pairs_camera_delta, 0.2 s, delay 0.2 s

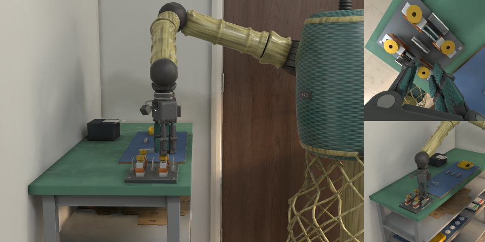R -52 82 1518, 1 99 16, -39 -14 91, 33. Camera 394, 0 -99 -16

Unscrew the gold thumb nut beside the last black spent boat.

position x=+0 y=-1 z=-1 rotation rx=+0.6 ry=+48.9 rz=+7.8
